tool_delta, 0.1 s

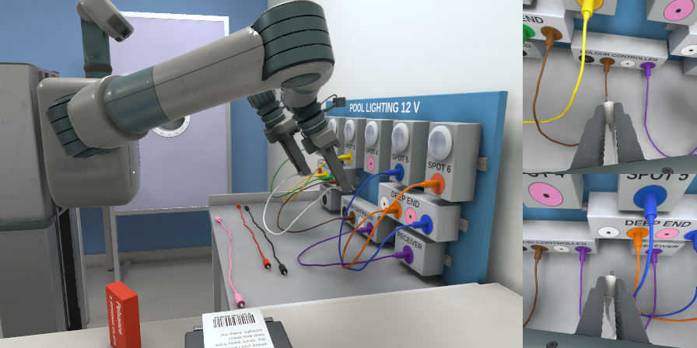R 213 193 888, 48 87 12, 10 8 -99, 13. L 128 183 1058, 50 86 6, 39 -16 -91, 14. Base. Camera 388, 0 18 98, 100 0 0

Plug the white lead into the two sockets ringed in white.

R516496521505500493487 L501526540490499516486 B500500500
